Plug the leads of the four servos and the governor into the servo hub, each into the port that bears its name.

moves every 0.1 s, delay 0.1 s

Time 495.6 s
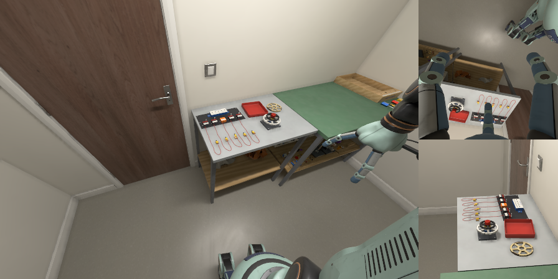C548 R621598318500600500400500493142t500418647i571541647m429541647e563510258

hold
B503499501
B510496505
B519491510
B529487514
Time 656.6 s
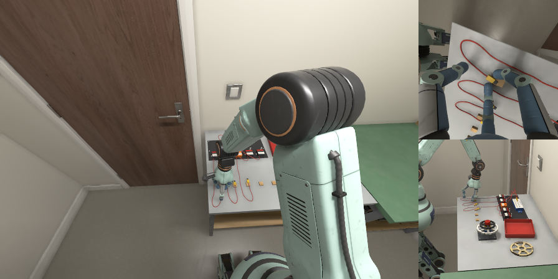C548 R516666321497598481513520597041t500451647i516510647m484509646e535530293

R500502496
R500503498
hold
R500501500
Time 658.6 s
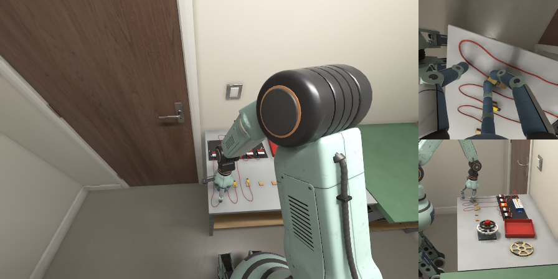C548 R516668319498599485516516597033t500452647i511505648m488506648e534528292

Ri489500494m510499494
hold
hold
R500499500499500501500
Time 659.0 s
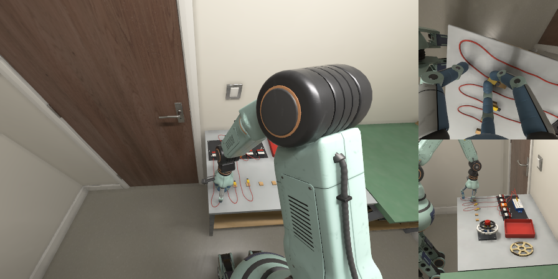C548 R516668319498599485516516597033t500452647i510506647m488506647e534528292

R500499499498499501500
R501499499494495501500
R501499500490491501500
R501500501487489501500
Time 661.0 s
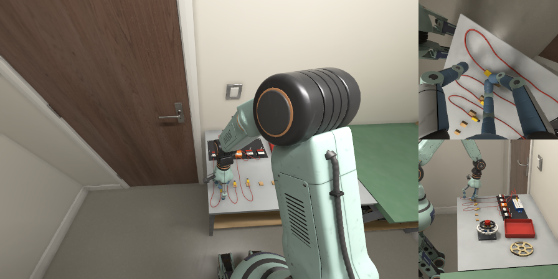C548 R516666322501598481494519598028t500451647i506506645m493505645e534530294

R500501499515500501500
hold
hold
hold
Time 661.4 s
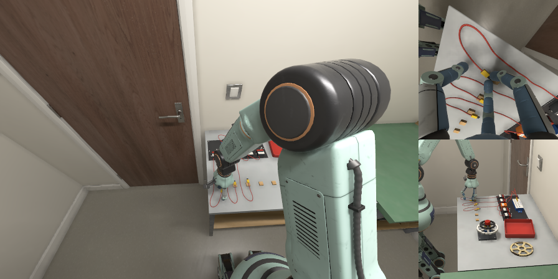C548 R516666322500600497494503600032t500451647i510506647m490506646e534526288

hold
hold
hold
R500496500501504500500
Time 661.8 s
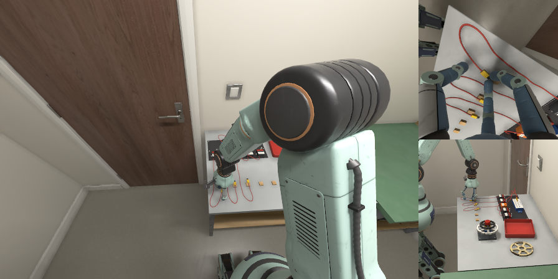C548 R516666322500600497494503600032t500451647i510506647m490506646e534526288

R500492500501508500500
R500492499500513500500
R500495500500517500500
R500497500500519500500
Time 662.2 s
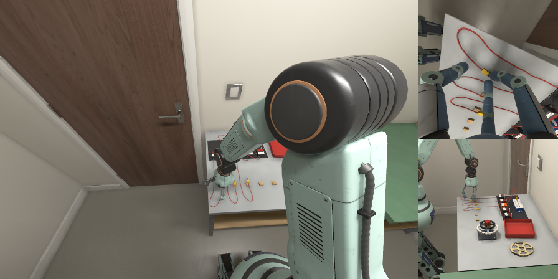C548 R516663322500600498509502600032t500451647i510506647m490506646e535524286

R500497500500519500500
R500497499500518499500
R500497499500518499500
R500497500500518500500
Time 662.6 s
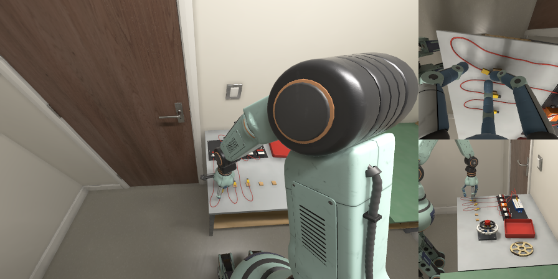C548 R516662321500600498537502593032t500451647i510506647m490506646e535523285

R500497500501518500500
R500497499501519500500
R500497499500518500500
R500497499500518500500
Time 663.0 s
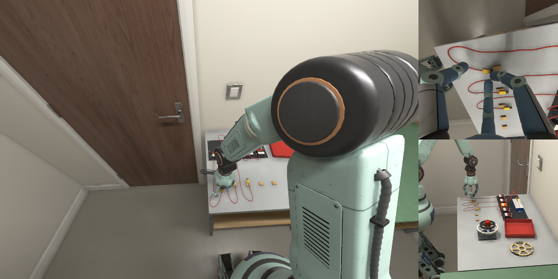C548 R516661321499600499562501579032t500451647i510506647m490506646e536522284

R500497499500518500500
R500497499500518500500
R500497499500519499500
R500497498500519499500
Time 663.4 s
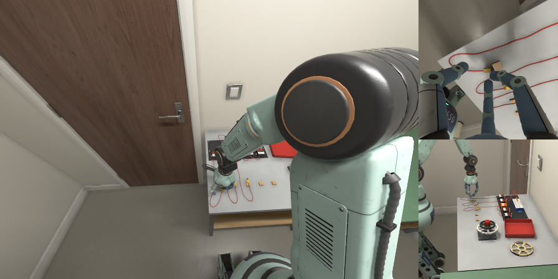C548 R516659321499600499581501558032t500451647i510506647m490506646e537521282

R500497498500518500500
R500498499500518500500
R500498499500518500500
R500498499500518500500
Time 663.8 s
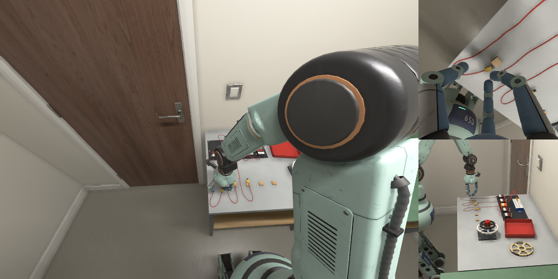C548 R516658320500600499594500533032t500451647i510506647m490506646e537520281

R500499499500519500500
R500499499500519500500
R500498499500518500500
R500498499500518499500
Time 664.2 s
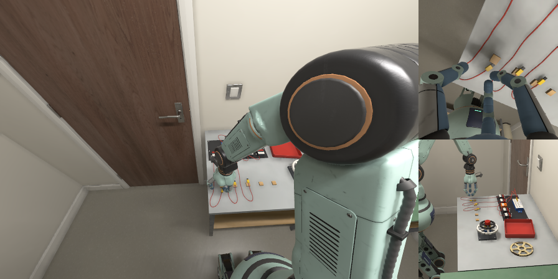C548 R516658320499600500600501505032t500451647i510506647m490506646e537520280

R500499499500518499500
R500499500500518500500
R500498500500518500500
R500499500500515500500
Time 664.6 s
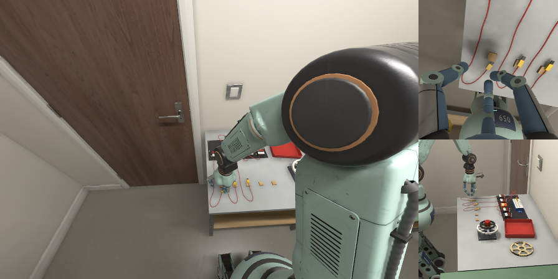C548 R517657320500600500597500477032t500451647i510506647m490506646e537520280

R500499499500510500500
R500499499500507500500
R500500500500504500500
R500500500500502500500
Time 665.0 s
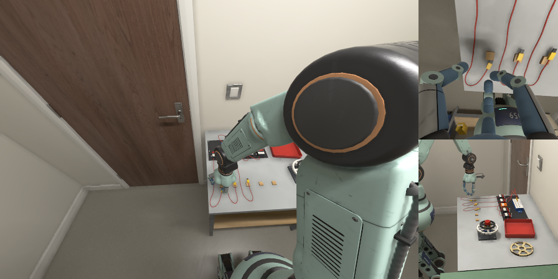C548 R517656319500600500593500463032t500451647i510506647m490506646e538519279

hold
R500500500
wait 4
Rt500498500i503502501m497502501
Rt500490502i517510506m482510506
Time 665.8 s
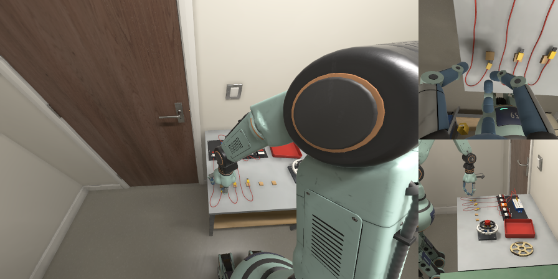C548 R517657319500600500593500462032t500451647i510506647m490506646e538519279

Rt500481502i539522506m460522506
Rt500472500i552530500m448530500
Rt500480498i545526494m455526494
Rt500486498
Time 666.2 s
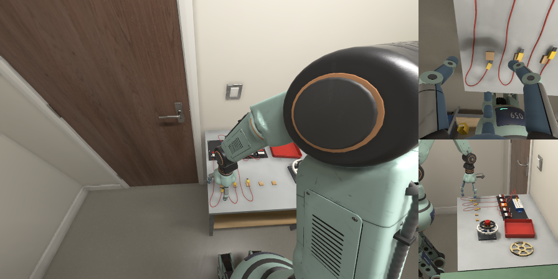C548 R517657319500600500593500462113t500427649i552530653m448530653e538519279

Rt500492498
hold
hold
R501505500500501500500t500508500i494497500m506496500
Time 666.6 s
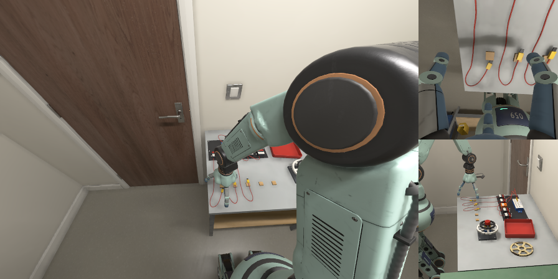C548 R517657319500600500593500462142t500417646i571541647m429541646e538519279

R502510500500503500500t500514500i490494500m511494500
R502512500500503500500t500513500i490494500m510494500
R502510500501502500500t500509500i491495500m510494500
R502507499501502500500t500506500i491495500m510494500
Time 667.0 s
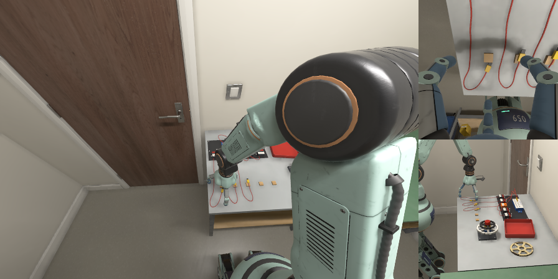C548 R517661319500600500591500459123t500430647i560535647m440535647e537521282

R501504499t500505500i491494500m510494500
R500503500t500505500i491495500m510494500
R500501500t500507500i491494500m510494500
Rt500508500i490495500m510494500
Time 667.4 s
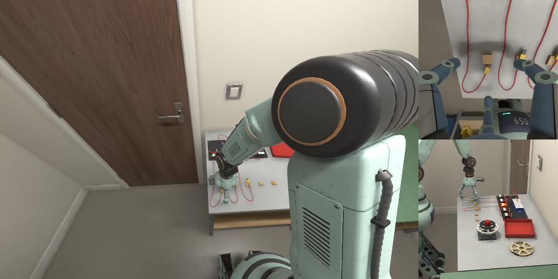C548 R518662319500600500591500458101t500437647i550529647m452528647e536522283

Rt500508500i490494500m510494498
Rt500508500i490494496m510494493
Rt500509500i490494492m510494490
Rt500509500i489494487m511494488
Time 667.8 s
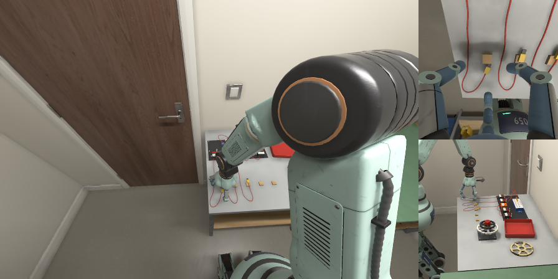C548 R518662319500600500591500458074t500448647i537521645m465520643e536522283

Rt500511495i490494489m510495492
Rt500512491i490495494m509495496
Rt500512488i491495498m508495499
Rt500512490i490494499m505497499
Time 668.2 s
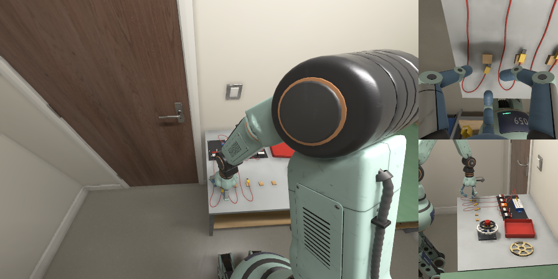C548 R518662319500600500591500458046t500462640i525514633m477513633e536522283

Rt500509494i495497499m505497499
Rt500507498i496497500m504498500
Rt500505499
Rt500505500i498499500
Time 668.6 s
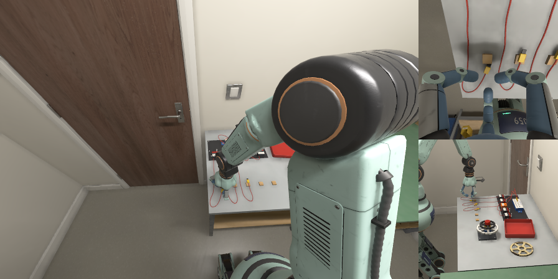C548 R518662319500600500591500458029t500473633i517510633m483510633e536522283

Rt500505500
Rt500503500i498499499m502499499
Rt500504498i495497497m505497497
Rt500501499i499499499m501499499
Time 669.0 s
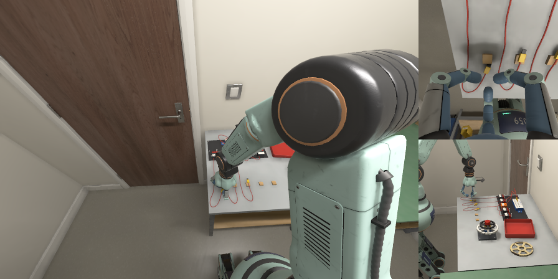C548 R518662319500600500591500458022t500479633i516509632m484509632e536522283

Rt500503499i497499499m503498499
Rt500501501i503502501m497501501
hold
Rm497502501
Rm499501501
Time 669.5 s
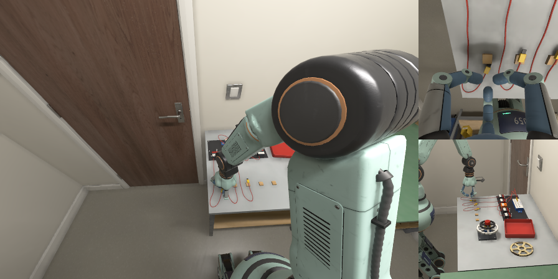C548 R518662319500600500591500458020t500481632i515509632m485508632e536522283

Ri500500501
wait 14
R500508500
R500517500
R499520500
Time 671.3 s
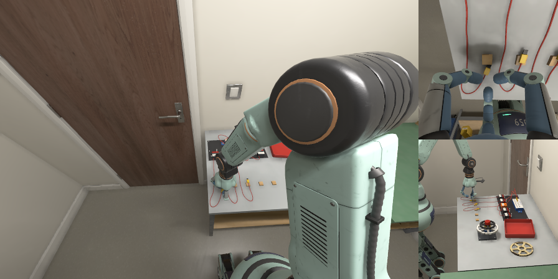C548 R518665319500600500591500458021t500481632i516509633m484509633e536523284

R499518500
R500510499
R501503500500500500500
hold
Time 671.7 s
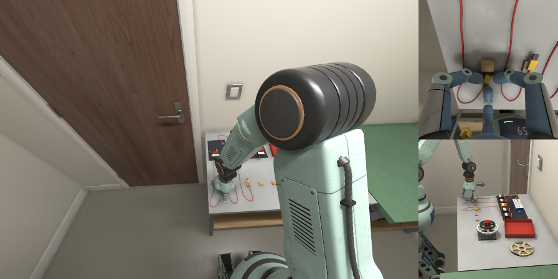C548 R518671319500600500591500458021t500481632i516509633m484509633e533527290

R500500500
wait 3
R500502500
R500503500
R500504500
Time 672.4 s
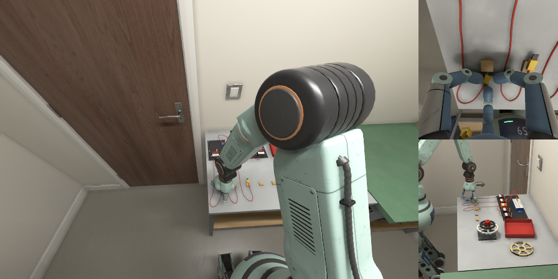C548 R518671319500600500591500458021t500481632i516509633m484509633e533527290

R500504500
R500504500
R500500500
hold
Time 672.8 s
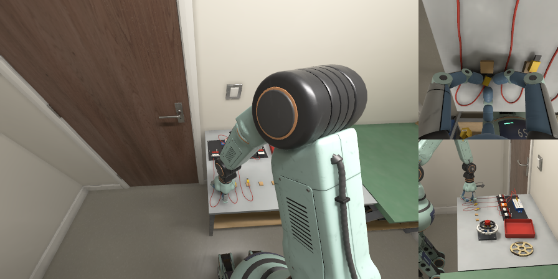C548 R518672319500600500591500458021t500481632i516509632m484509632e533528291

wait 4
Ri501500500
hold
hold
hold
R500501500
hold
hold
Rt500505500i496498500m504498500
hold
Ri496498500m504498500
Rt500499500i500500501m504498500
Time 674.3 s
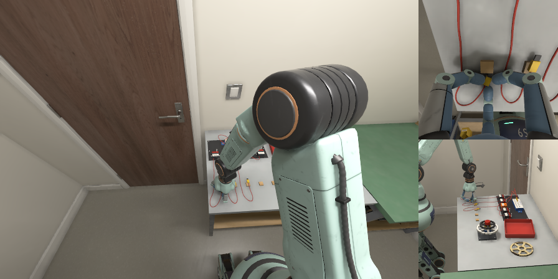C548 R518672319500600500591500458015t500485632i514508632m487508632e533528291

Ri501500500m504498500
Rm504497500
Ri499500500m500499500
Rt500502499i496498498m502499498
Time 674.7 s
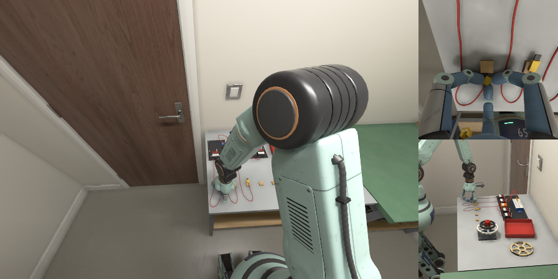C548 R518672319500600500591500458014t500483632i514508632m490506633e533528291

Rt500504498i495497497m504498497
hold
Ri497498498
Ri497497498
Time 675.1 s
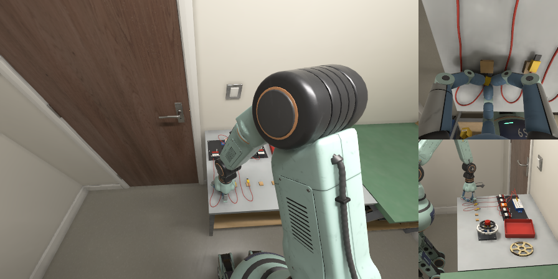C548 R518672319500600500591500458011t500485632i512507632m490506632e533528291

hold
R499501501
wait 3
R500501501
hold
hold
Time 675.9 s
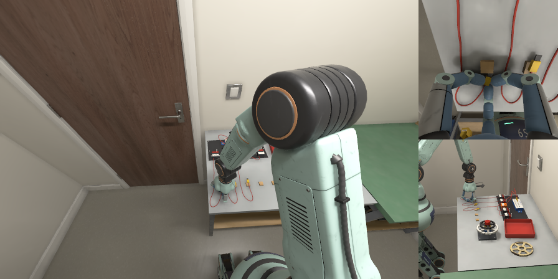C548 R518672319500600500591500458011t500485632i511508631m490506632e533528291

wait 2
R500497501
R500494501
R500493501500498500500
R500492501500496500500
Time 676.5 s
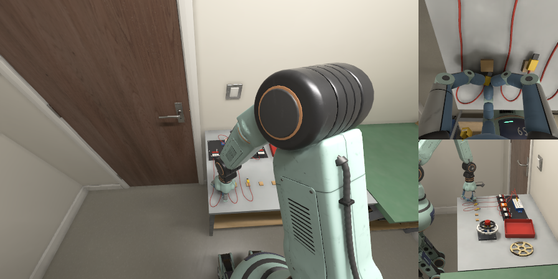C548 R518671319500600500591500458010t500485632i510507631m490506632e533527290

R500493501500492500500
R500495501500488500500t500502499i499499499m502498499
R500496503500485500500
R500497505500484500500
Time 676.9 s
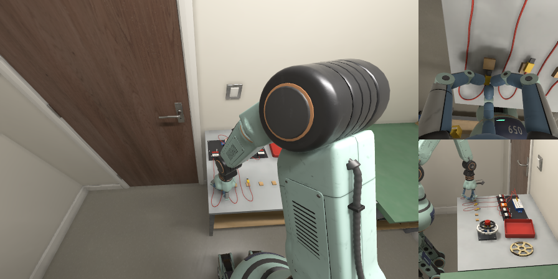C548 R518668320500600500596500471010t500485632i510507631m491506632e534526288

R500498506500483500500
R500499505500483500500
R500499504500486500500
R500499502500490500500
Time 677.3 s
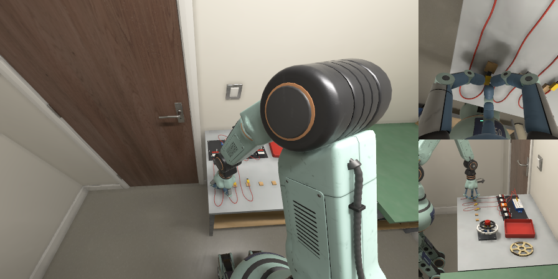C548 R518667322500600500600500496010t500485632i510507631m491506632e534526288

R500500501500493500500
R500500501500496500500
hold
hold
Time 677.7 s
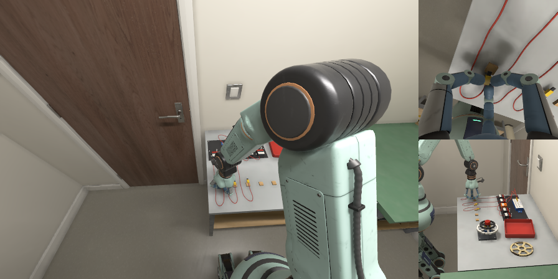C548 R518667322500600500600500505010t500485632i510507631m491506632e535526288

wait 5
R499503500500504500500
R499506500500508500500
R500506500500507500500
R500504500
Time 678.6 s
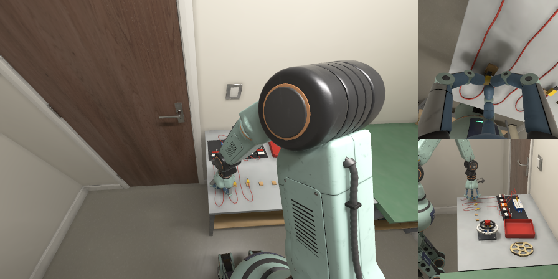C548 R517668322500600500600500499010t500485632i510507631m491506632e534527289

R500503500
R500503500
hold
hold
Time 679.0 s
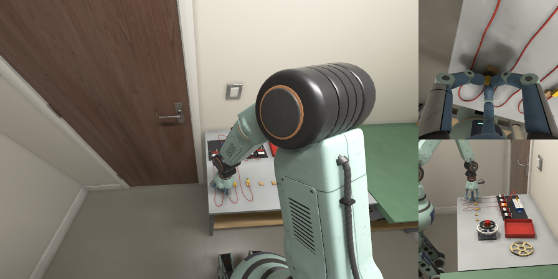C548 R517670322500600500600500497010t500485632i510507631m491506632e534527290

hold
Ri500499500m501498499
Rt500499500i503501501m497501500
Rt500495500i507503501m492503500
Rt500494500i507503501m491504500
